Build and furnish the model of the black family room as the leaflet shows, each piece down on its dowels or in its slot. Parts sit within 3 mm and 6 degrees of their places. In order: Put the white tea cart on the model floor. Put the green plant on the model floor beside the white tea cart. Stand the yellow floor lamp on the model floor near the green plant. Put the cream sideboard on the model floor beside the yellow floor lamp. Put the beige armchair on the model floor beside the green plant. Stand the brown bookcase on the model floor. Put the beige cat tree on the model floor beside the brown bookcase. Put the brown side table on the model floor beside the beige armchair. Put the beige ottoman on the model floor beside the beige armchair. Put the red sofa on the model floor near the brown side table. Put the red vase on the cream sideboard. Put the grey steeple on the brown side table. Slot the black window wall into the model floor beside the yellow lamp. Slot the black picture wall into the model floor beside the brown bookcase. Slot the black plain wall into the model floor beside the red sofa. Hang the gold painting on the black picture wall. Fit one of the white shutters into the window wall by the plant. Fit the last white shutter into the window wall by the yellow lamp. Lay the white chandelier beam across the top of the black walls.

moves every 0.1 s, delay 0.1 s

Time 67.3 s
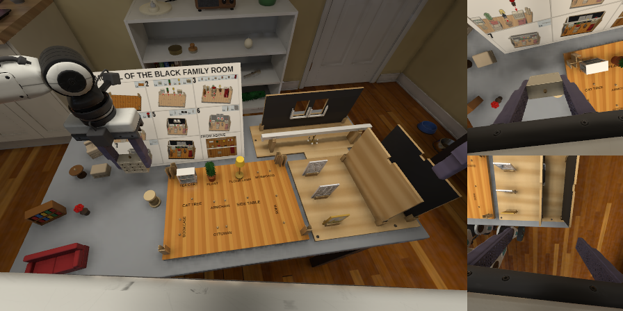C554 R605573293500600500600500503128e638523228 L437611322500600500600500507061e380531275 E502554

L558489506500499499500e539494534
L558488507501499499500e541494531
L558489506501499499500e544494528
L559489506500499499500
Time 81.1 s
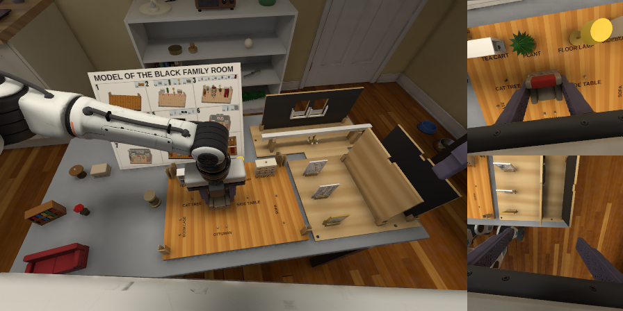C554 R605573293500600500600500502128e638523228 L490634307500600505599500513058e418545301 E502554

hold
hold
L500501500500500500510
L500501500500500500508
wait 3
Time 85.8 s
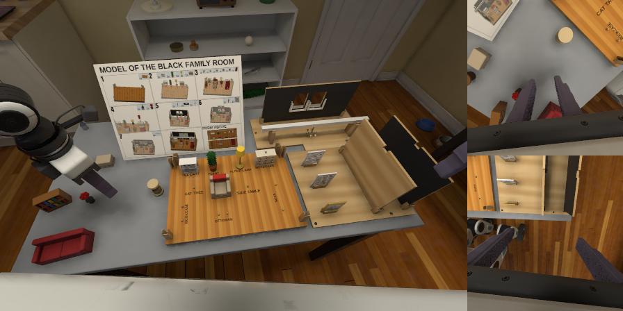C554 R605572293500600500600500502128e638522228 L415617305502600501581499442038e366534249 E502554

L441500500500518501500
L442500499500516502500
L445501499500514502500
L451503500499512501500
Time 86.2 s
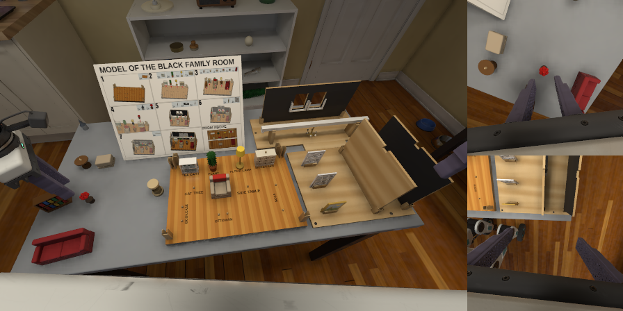C554 R605572293500600500600500502128e638522228 L389617305501600501564500423038e363535235 E502554

L459506500500509501500
L474513500500505501500
L487518500500502501500
L496512501
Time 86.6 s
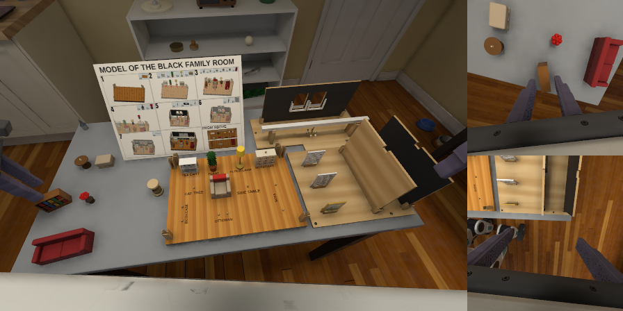C554 R605572293500600500600500502128e638522228 L371620305501600500553499415038e363535232 E502554

L499504500
hold
L500500500
L500502501
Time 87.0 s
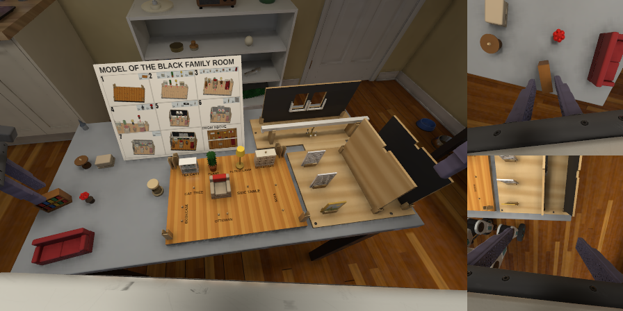C554 R605572293500600500600500502128e638522228 L370623305500600500552500415038e363535233 E502554

L502514500
L503526500
L502529500
L500524500
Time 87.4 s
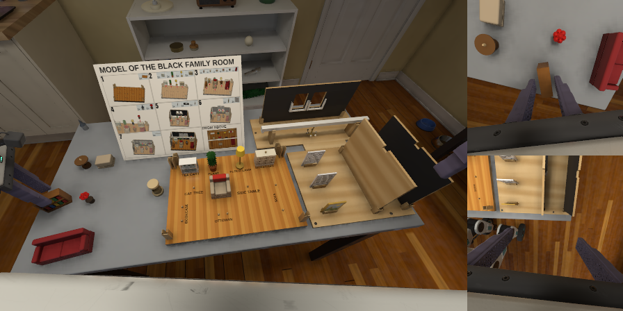C554 R605572293500600500600500502128e638522228 L371629305500600500552500415038e363536235 E502554

L500513500
hold
L500500500
L500500500500500500481
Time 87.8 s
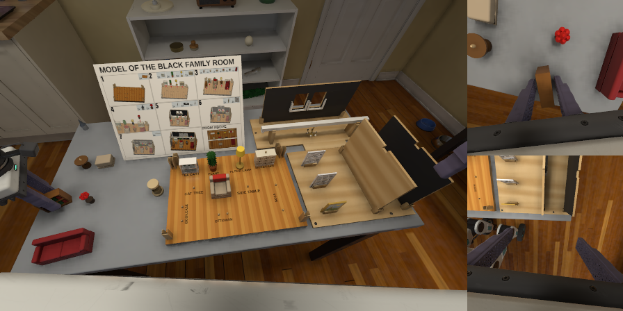C554 R605572293500600500600500502128e638522228 L371636305500600500552500415038e364537237 E502554

hold
hold
hold
hold
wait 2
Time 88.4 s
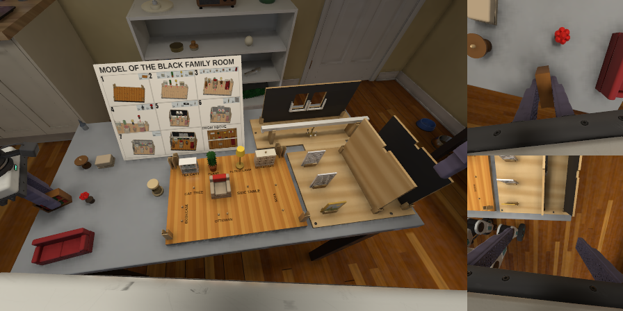C554 R605572293500600500600500502128e638522228 L371636305500600500552500415024e364537237 E502554

hold
L500486500
L500473500
L504468500500499500500
L510470499500497500500
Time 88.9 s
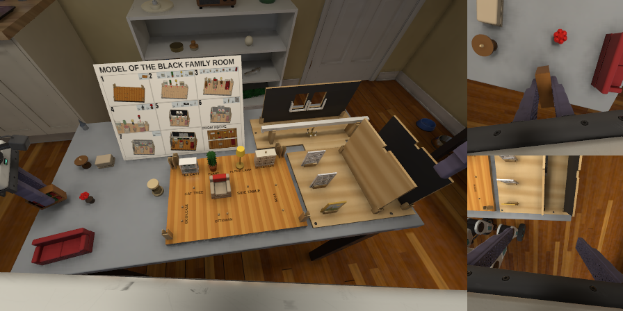C554 R605572293500600500600500502128e638522228 L371628305500600500552500415024e363536235 E502554

L519474498500494500500
L530480497499491500500
L542488497499487500500
L550495496500483500500
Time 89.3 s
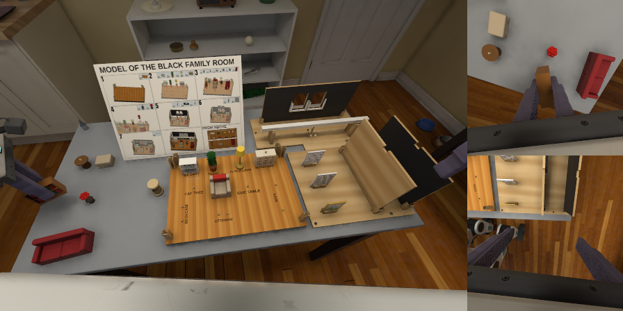C554 R605572293500600500600500502128e638522228 L385617304499600500564500423024e363535233 E502554

L556498494500479499500
Re499500500 L560499494500477499500e504497524
L561500494499476499500e506495532
L560499495500475499500e509496537
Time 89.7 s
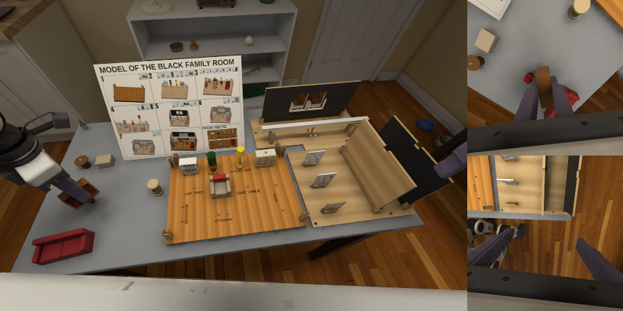C554 R605572293500600500600500502128e638522228 L407617302499600501583501445024e364535240 E502554

L561500493499474499500e513497542
L561499494500474499500e518497547
L561499495500476499500e522499549
L560500494500477499500e530499551
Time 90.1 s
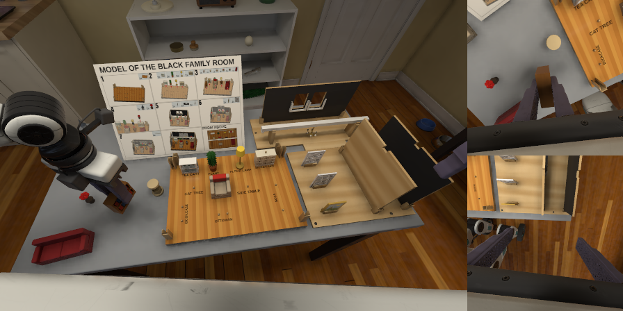C554 R605572293500600500600500502128e638522228 L437616299499600500599501484024e373533265 E502554

L557501494500480499500
L552503495500483499500
L543511496500487499500
L532519497500492499500
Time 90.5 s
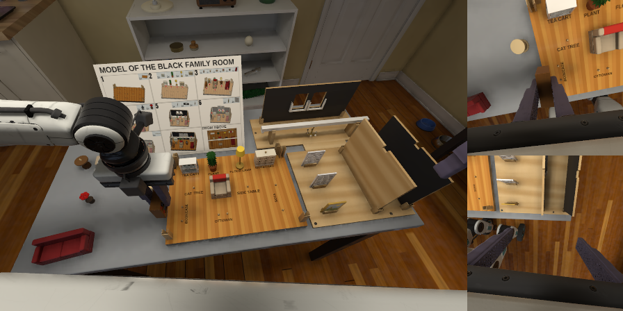C554 R605572293500600500600500502128e638522228 L459619297499600500600501510024e388535284 E502554

L518523499500496499500
L507523499
L502514500e501506501
L500504500e499499500
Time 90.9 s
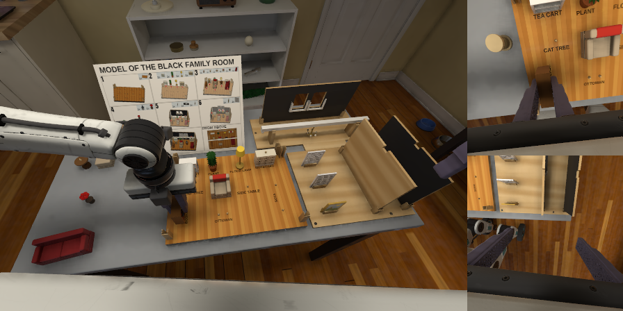C554 R605572293500600500600500503128e638522228 L465627296499600499599501513024e393540288 E502554

Le499497500
L500500500
hold
L500502500
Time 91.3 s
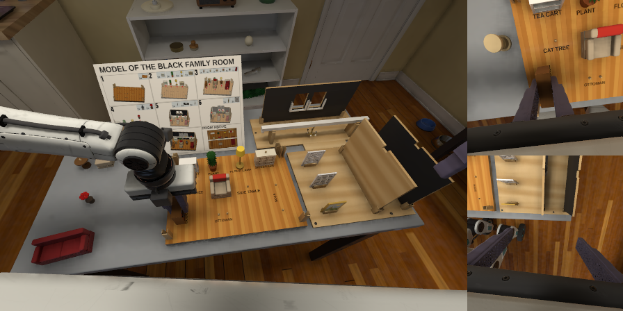C554 R605572293500600500600500502128e638522228 L465627296500600500599500513024e393539288 E502554

L500504501500500499500
L500505501
L500505500
L500504500
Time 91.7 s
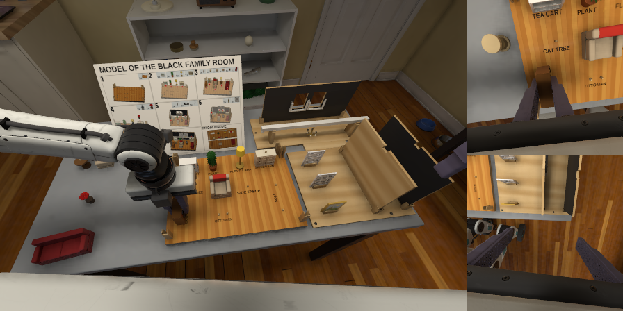C554 R605572293500600500600500502128e638522228 L465629296501600500599499513024e393540288 E502554

L500504500
hold
hold
hold
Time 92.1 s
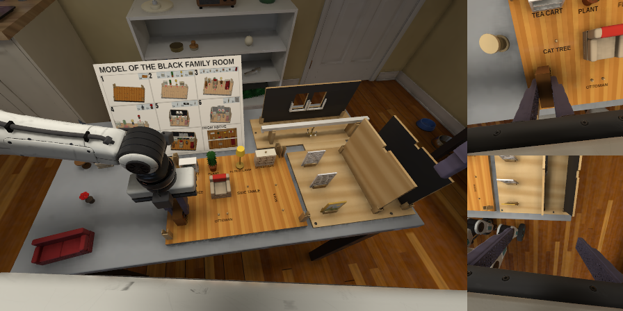C554 R605572293500600500600500502128e638522228 L465631296501600500599499513024e393541288 E502554

L500500500500500500510
L500500500500500500509
hold
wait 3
L500493500
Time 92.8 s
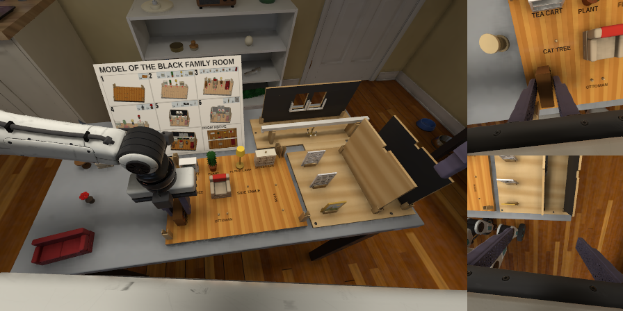C554 R605572293500600500600500502128e638522228 L465631296501600500599499513034e393541288 E502554

L500481500
L500472501
L498469501
L492475507
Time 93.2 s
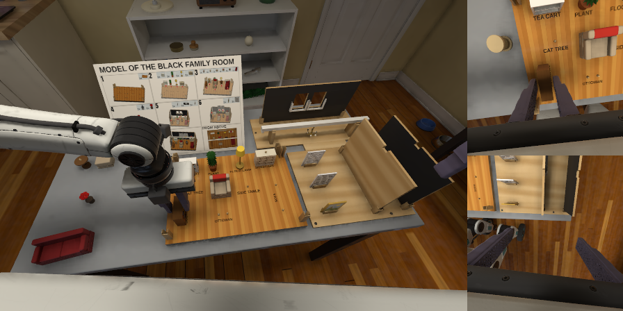C554 R605572293500600500600500502128e638522228 L465623297501600500599499513033e392538287 E502554

L482485515
L472495523500501501514
L466500529e483494483
L465504530500501500500
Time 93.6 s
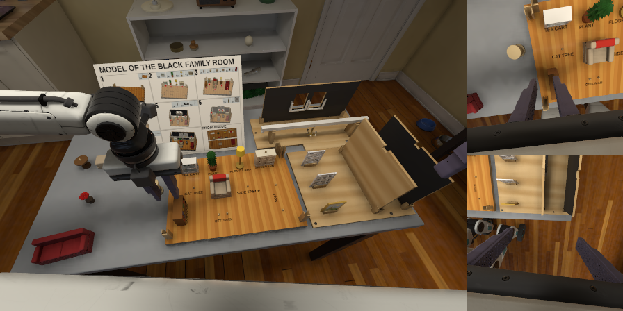C554 R605572293500600500600500502128e638522228 L457616303500600500599500512033e386534282 E502554

L467507528
L475512521
L486518512
L493516505
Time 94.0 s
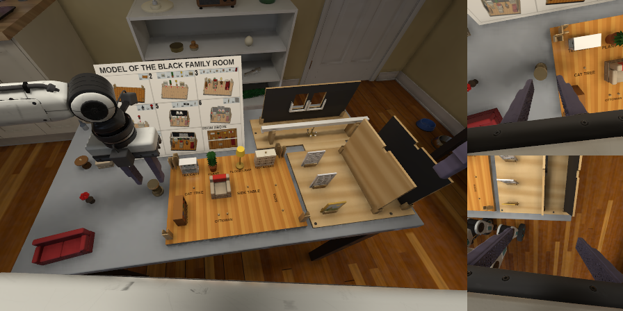C554 R605572293500600500600500502128e638523228 L444619314501600500599499511047e381534276 E502554

L498508502
hold
hold
L500510499
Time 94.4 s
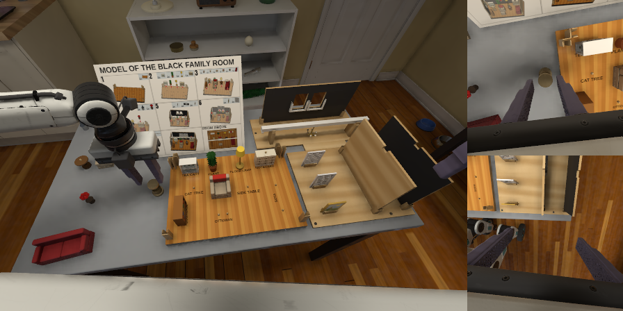C554 R605572293500600500600500502128e638523228 L442624316500600500599500512047e381536276 E502554

L500520500
L500521500
L500516500
L501509500
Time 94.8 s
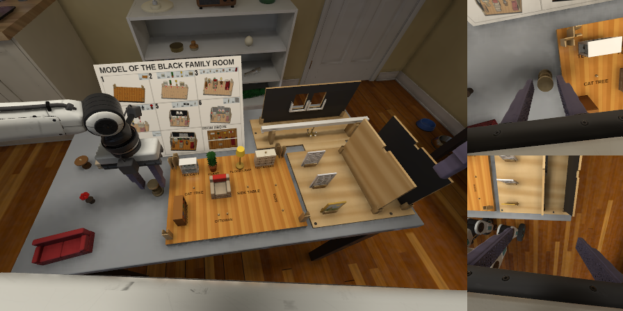C554 R605572293500600500600500502128e638522228 L442630315500600500599500511047e382539277 E502554

L501503500
hold
L500500500500500500480
hold
hold
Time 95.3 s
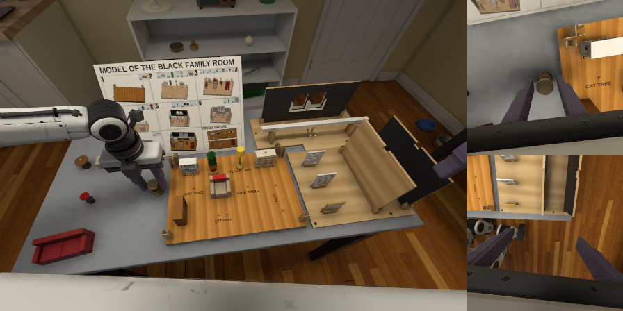C554 R605572293500600500600500502128e638522228 L442633316500600500599500512047e382540278 E502554

hold
hold
hold
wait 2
L501487500
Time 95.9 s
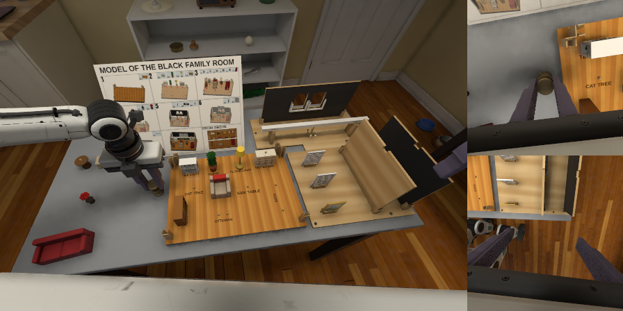C554 R605572293500600500600500502128e638522228 L442633316500600500599500512031e382540278 E502554

L504474500e499487500
L513472500
L523477501
L535484501
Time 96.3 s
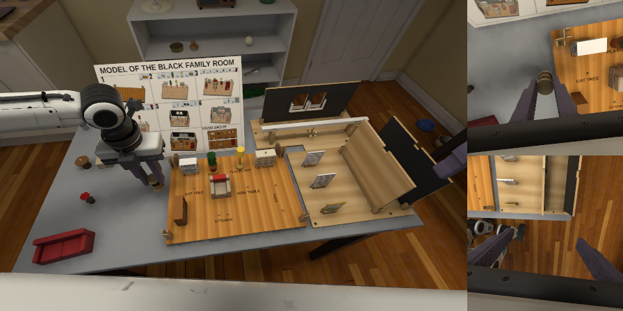C554 R605572293500600500600500502128e638523228 L446623316500600500599500512031e382536278 E502554

L543490501
L545496501e533498528
L542501501
L529510501
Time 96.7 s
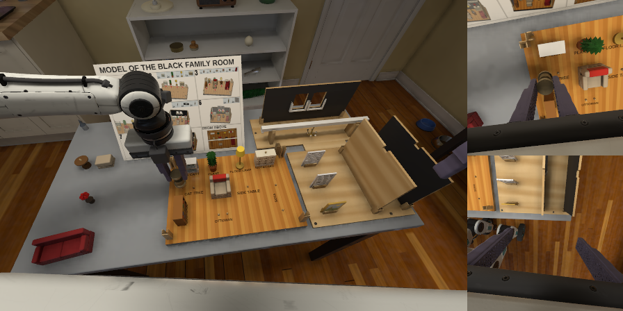C554 R605572293500600500600500502128e638522228 L466619316500600500599500512031e398534292 E502554

L515518501
L505514500
hold
hold
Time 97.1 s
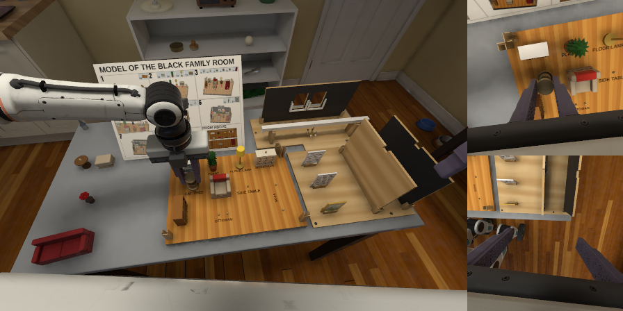C554 R605572293500600500600500502128e638522228 L470624316500600500599500512031e401537294 E502554

hold
L500501500
L500503500
L500504500499500501500
L500505500
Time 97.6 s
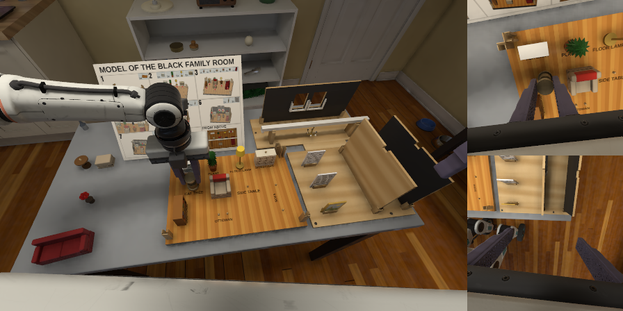C554 R605572293500600500600500502128e638522228 L470625316500600500599500512031e401538294 E502554

L500505500
L500505500
hold
L500501500
